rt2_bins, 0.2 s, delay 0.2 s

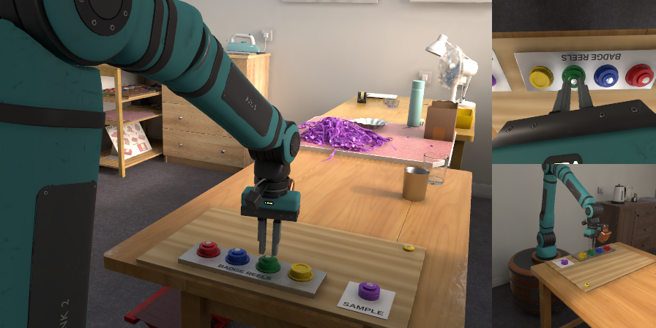R 639 -149 65, 0 0 -100, 0 100 0, 15. Camera -244 -292 508, 94 21 -29, 22 -97 3

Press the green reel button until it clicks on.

0 128 128 123 128 128 128 255
